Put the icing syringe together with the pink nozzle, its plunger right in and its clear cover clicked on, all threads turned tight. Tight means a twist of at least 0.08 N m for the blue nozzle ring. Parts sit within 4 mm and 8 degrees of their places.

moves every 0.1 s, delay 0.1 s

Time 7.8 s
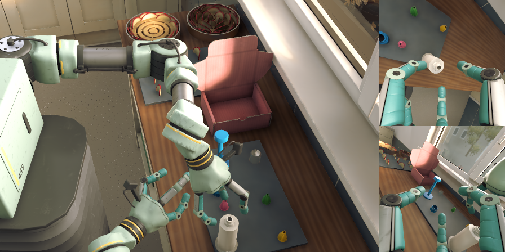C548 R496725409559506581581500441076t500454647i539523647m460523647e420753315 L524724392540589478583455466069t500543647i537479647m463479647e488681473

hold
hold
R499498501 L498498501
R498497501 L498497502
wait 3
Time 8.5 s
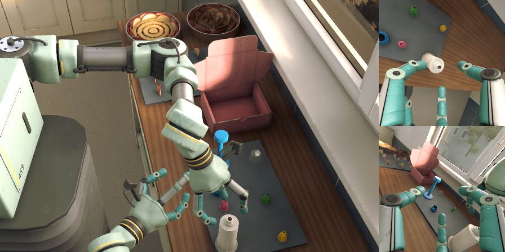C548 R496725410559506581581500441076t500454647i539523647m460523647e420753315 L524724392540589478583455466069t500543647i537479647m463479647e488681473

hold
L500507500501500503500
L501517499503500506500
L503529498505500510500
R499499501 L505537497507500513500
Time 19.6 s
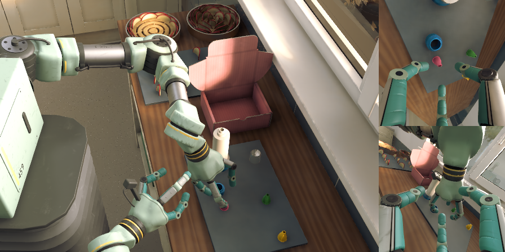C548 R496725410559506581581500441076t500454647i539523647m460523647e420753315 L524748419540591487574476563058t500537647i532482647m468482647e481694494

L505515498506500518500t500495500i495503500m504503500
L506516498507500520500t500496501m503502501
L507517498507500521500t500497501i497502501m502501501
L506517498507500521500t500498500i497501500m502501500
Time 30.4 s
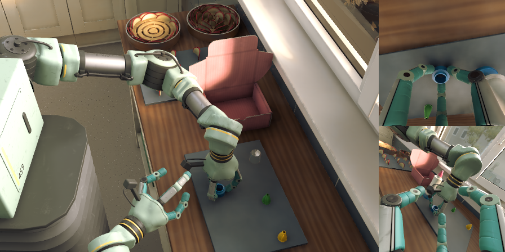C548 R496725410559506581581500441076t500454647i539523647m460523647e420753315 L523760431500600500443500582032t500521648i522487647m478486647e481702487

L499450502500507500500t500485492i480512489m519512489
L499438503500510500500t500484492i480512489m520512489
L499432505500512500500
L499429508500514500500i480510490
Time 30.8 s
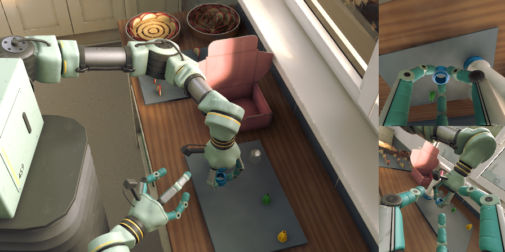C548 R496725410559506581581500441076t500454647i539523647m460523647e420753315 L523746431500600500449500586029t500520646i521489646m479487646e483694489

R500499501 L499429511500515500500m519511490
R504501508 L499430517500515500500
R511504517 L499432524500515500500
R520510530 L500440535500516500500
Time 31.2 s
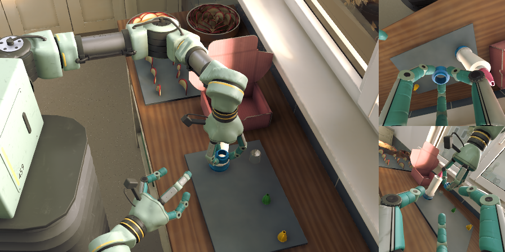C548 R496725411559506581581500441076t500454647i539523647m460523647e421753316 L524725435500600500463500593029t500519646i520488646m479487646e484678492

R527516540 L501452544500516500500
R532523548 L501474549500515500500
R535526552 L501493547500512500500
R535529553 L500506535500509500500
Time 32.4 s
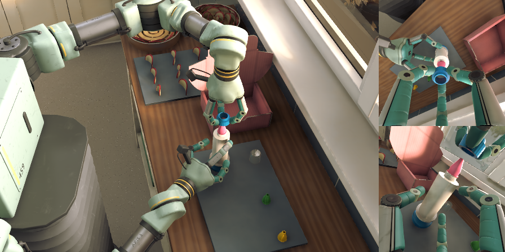C548 R525742450558506581581500442076t500454647i539523647m460523647e442753351 L525715455500600500485500599029t500519646i520488646m478487646e478667506

hold
R501498501
hold
R499498500
Li480510490m521510490
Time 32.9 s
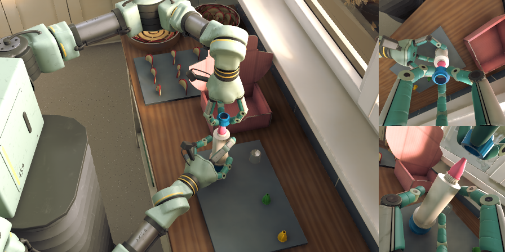C548 R526743452558506581581500441076t500454647i539523647m460523647e444751354 L525715455500600500485500599029t500519646i520488646m478487646e478667506

hold
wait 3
R498498498 L498498498
hold
hold
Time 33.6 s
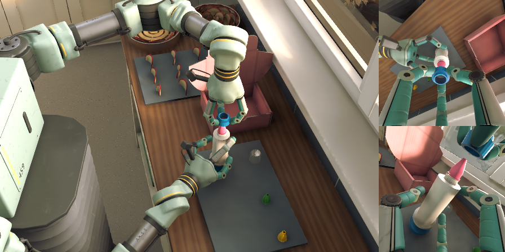C548 R526742452558506581581500441076t500454647i539523647m460523647e444751354 L525715455500600500485500599029t500519646i520488646m478487646e478667506

R499498498
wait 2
L499499499
Rt500504500i496498500m504498500
Rt500512500i490494500m510494500
Rt500512500i490494500m510494500
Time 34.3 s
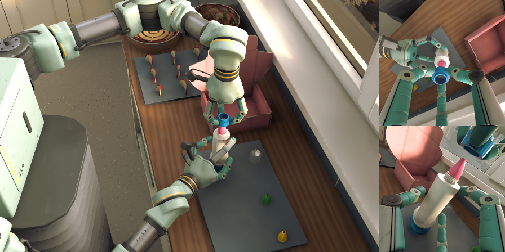C548 R526742452558506581581500441073t500456647i538523647m462522647e444751353 L525715455500600500485500599029t500519646i520488646m478487646e478667506

Rt500502499i497498499m503498499
Rt500505498i493495498m507495498
Rt500512496i486491495m514491495
Rt500517495i482488493m518489493
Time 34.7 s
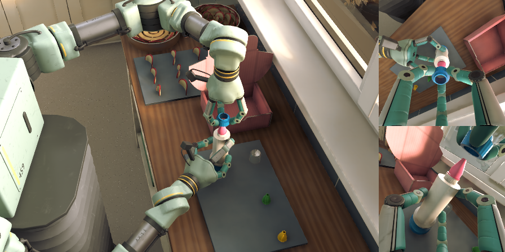C548 R526742452558506581581500441059t500461646i531519646m469519646e444751353 L525715455500600500485500599029t500519646i520488646m478487646e478667506

Ri486489495m514490495
Rt500521494i488488495m511488496
Rt500522494i491487496m507488497
Rt500521494i492487496m506487497
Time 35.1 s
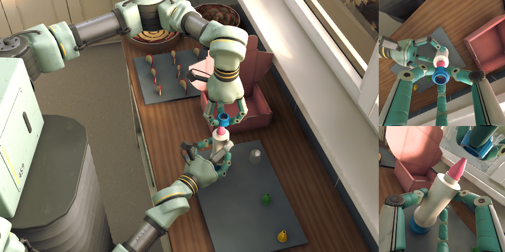C548 R526742452558506581581500441048t500462646i523517644m478517644e444751353 L525715455500600500485500599029t500519646i520488646m478487646e478667506

Rt500519495i492485496m506486497 Lt500487494i479509489m521509489
hold
Ri493484495m505485496
hold
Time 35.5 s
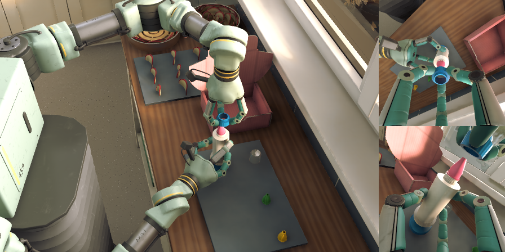C548 R526742452558506581581500441048t500461647i524517645m477516645e444751354 L525715455500600500485500599029t500519646i520488646m478487646e478667506

hold
Rt500521494i494485495m504486496 L496500498502500498500t500490496i482507492m518508493
Ri495485496m503486497 L494503498503499497500t500492497i485506493m516506494
L494506498503494497500t500494497i487505494m514505494
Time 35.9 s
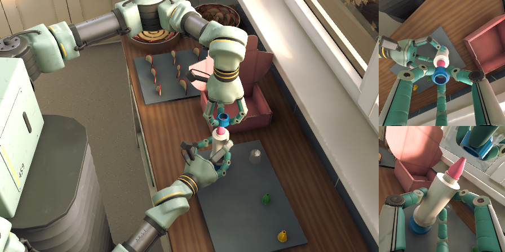C548 R526742452558506581581500441048t500461647i524516645m477516645e444751354 L524715455501600501485499599030t500519646i520487646m478487646e478667506

Ri496485496m502485497 L496509498502488498500t500494498i488505495m513505495
L498511499500482498500t500495498i489504495m512505495
L499513499500478499500t500496499i489504496m511505496
L499513499499477499500i490504496m511504496
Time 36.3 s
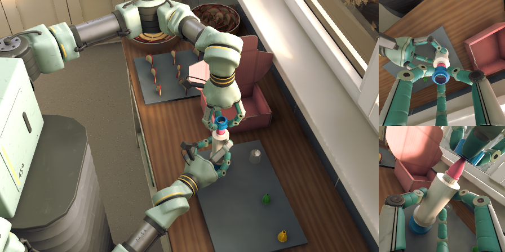C548 R526742452558506581581500441048t500460647i524516645m477515645e444751354 L523718454503600503473498596031t500520646i520487646m478486646e478669506

L498513499499477499500m510504496
L498511499499480499500
L499510499500482499500
L499509499500484499500t500496498i490503496
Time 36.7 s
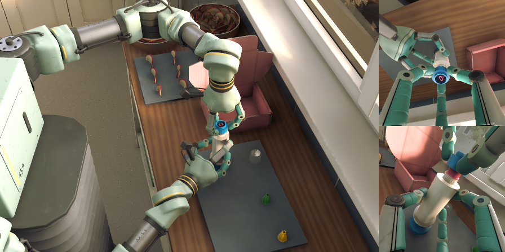C548 R526742452558506581581500441048t500460647i524516645m477515645e444751354 L523722454503600503451499587031t500520647i521487646m478486646e477674507

L499509499500485499500
L499507499500487500500
Ri496484496m501485497 L499505499499486500500m509504497
L499503498499471499500
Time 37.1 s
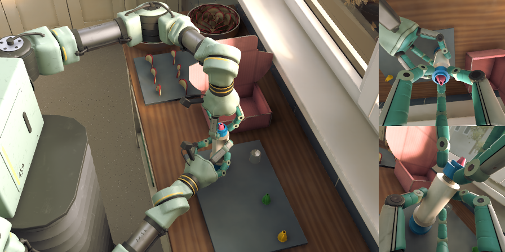C548 R526742452558506581581500441048t500460647i524516645m477515645e444751354 L523725454503600503438499578031t500520646i521487646m478486646e477677506

L498502498498453498500
L498501497498442498500e502521493
R499499500 L499501497498440498500e503534487
L500498498498449499500i492503497
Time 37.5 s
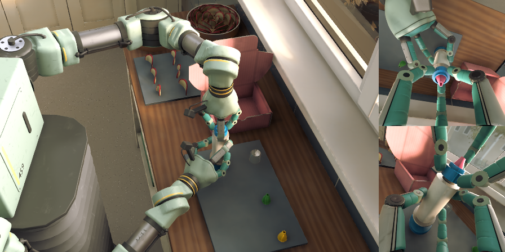C548 R526742452558506581581500441048t500460647i524515645m476515645e444751353 L523726454504600503410502543031t500521646i520488646m479486646e478680506

L500499498498465500500m509507496
L499498499499481500500i492500498m506509497
hold
L499498499i493497498m504512497
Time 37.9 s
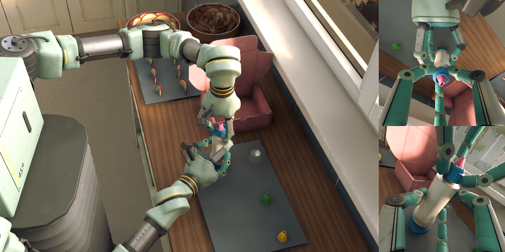C548 R526742452558506581581500442048t500460647i524515646m477515645e444751353 L524726454503600503400503508030t500522647i520491645m481482646e478689502

hold
L499499499500499500500t500494498i493496499m504513497
hold
hold
L499499500501522501500i496501499m503513497e501490502
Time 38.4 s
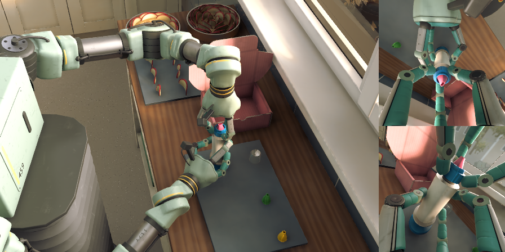C548 R526742452558506581581500442048t500460647i525515646m477515645e444751353 L524726454503600503400503506031t500522647i518487646m481483646e478689502

L499499501502545501500i498502499m503512497
L499499502502565502500i499503499
L499499502502573502500t500494498i501503500m503509498e498473510
L499499502502576502500t500493497m504509497
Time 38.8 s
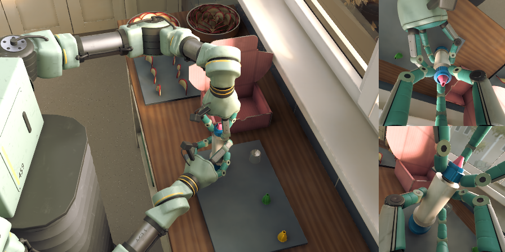C548 R526742452558506581581500442048t500459647i525514645m477514645e444751353 L524726454503600503408501540031t500523647i516486645m479486646e478686504

L500499502502577502500i501503500
L501499501502578502500
Rt500523493m500487498 L502498501502578502500i500503499
L502498500502578502500
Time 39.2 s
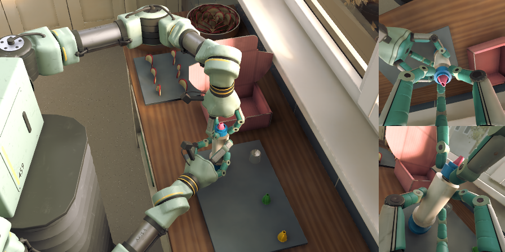C548 R526742452559507581581500441048t500459647i525515646m477514645e444751354 L524726455503600503466498594031t500523647i518487646m479486646e478678506

L502498500502578502500
L502498499503578502500
L503498499503578502500
L503498498502578502500
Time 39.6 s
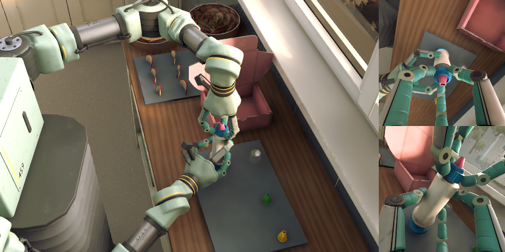C548 R526742452559507581581500441048t500460647i524515646m477514645e444751354 L524726455502600503546496589031t500523647i519488645m479486646e477672507

L503498497502578502500
L502498497502578502500
L501498496502578502500
L501499496502579502500
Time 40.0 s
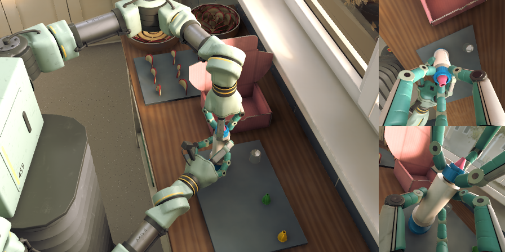C548 R527742452559507581581501441048t500460647i524516646m476514645e444751354 L525726455502600503596497527031t500523647i519488645m479486646e477667506

L500499496502579502500
L500499495502579502500
L499499495502578502500
L498499495502578502500i500501500
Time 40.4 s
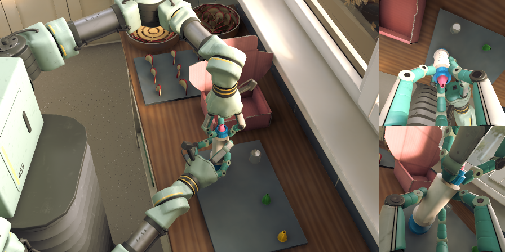C548 R526742452559506581581501441048t500460647i524516645m476514645e444751354 L525726454502600503585500447031t500522646i519489645m478485646e477662505

L498499496502578502500
L497499496502579502500
L497499497502579502500
L496499497502579502500
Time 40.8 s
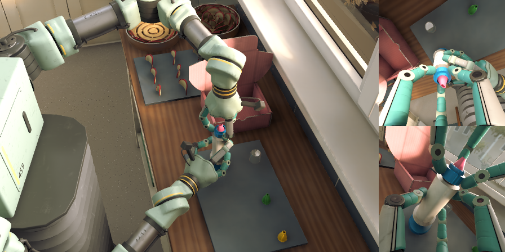C548 R526742452559506581581500441048t500460647i524515645m476514645e444751353 L525726454503600503519503402031t500522646i519489645m478485646e477658504

L496499498502578502500i496503499m506508498
L496499499502578502500
L496499500502578502500i498501499m505509497
L496499500502578503500
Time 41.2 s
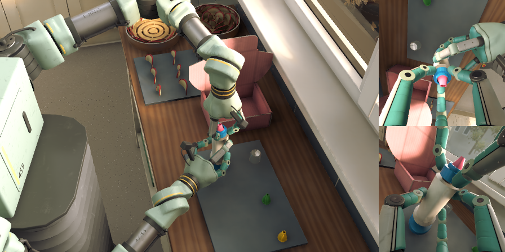C548 R526742452559506581581500441048t500459647i524515645m476514645e444751353 L524726453503600503441504420031t500522646i518490645m477485646e477655504

L497499501503576503500
L497499501502564502500
L498499501502551501500
L498499501501540501500
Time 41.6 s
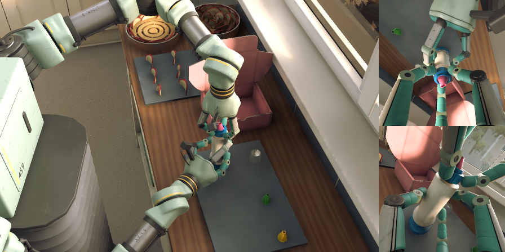C548 R526742452558506581581500441048t500459647i524514645m477514645e444751354 L524726454503600503401503486031t500522646i518490645m477486646e476652503

L499499501501534501500t500495498i500499500m504506498
L499499500501531501500e500485491
L499499500501522501500e500481489
Li499501500m506506498
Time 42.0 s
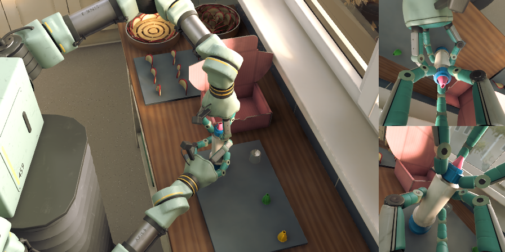C548 R526742452558507581581500441048t500459647i524514645m477514645e444751354 L524726454503600503404502526031t500522646i518489645m476485646e476651503

L499498500t500496499i500501500m505505498
L499498500500502500500
Li501500500m505507498
Li500499500
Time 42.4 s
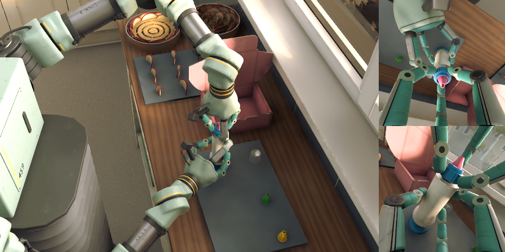C548 R526742452559507581581500441048t500459647i524514645m477514645e444751354 L524726454503600503407501537032t500522647i519489645m477485646e476646501

Li499500500m504506499
Lt500498500i499500500m501502500
L499499499500499500500t500501500i501500500m499500500
Lt500502500i502499500m498499500
L499499499500496500500t500504500i503498500m497498500
L499499499499478499500i503499500
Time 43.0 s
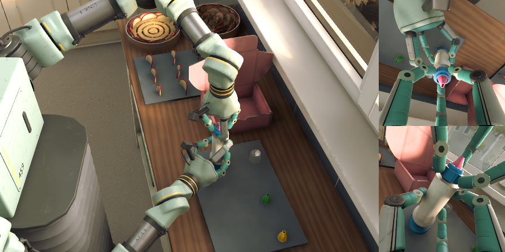C548 R526742452559507581581500441048t500459647i524514645m477514645e444751354 L524726454503600503407501537034t500524647i519489645m476484647e476646501

L499499498499456498500t500504499i502499500m499500499
L500499497498437498500i503499501m501502500
L500499497498428498500
L501498497498424498500t500501500i502499501
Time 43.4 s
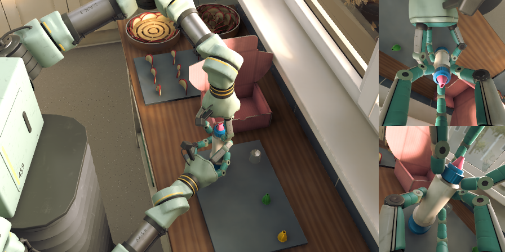C548 R526742452558506581581500441048t500459647i524514645m477514645e444751354 L524726454503600503400503503040t500528646i522487646m474484646e476647502

L501498498498423497500m501501500
L501498498498422497500i501499500
L501499498498422497500
L501498499498422497500e503506498
